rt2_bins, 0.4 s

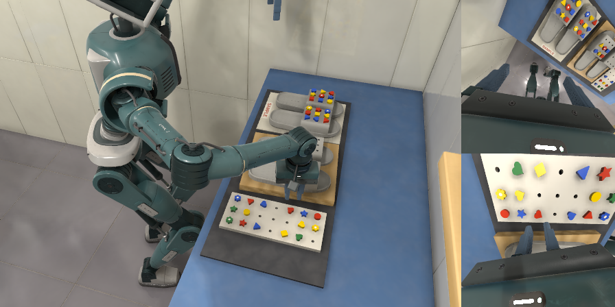R 471 -380 81, 0 0 -100, -99 12 0, 23. L 485 167 383, 0 0 -100, 0 -100 0, 110. Base. Camera 242 -1096 971, 5 71 -70, 100 -9 -1

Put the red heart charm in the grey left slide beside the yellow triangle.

0 126 123 110 129 129 134 202 128 128 128 128 128 128 0 128 128 128
